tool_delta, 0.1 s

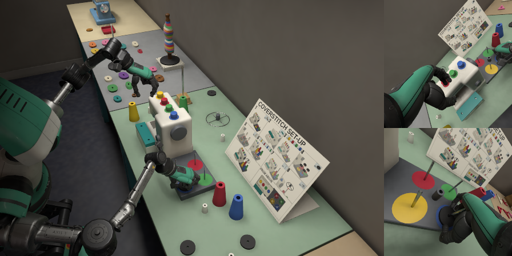R -33 980 823, 1 100 0, 99 -1 16, 29, tips 16 17 107, 16 77 108, 7 45 63, -10 43 56, -22 41 51. L -195 692 1072, -1 100 0, -99 -1 -15, 39, tips 15 -20 125, 24 -73 126, 6 -74 126, -10 -40 66, -21 -39 60. Base. Camera 1008, 0 63 77, 100 0 0

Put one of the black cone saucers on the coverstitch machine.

R500500495500500500501t500499500i500501500r500500500l500500500 L500500500t500500500i500500500m500500500l500500500 B500500500
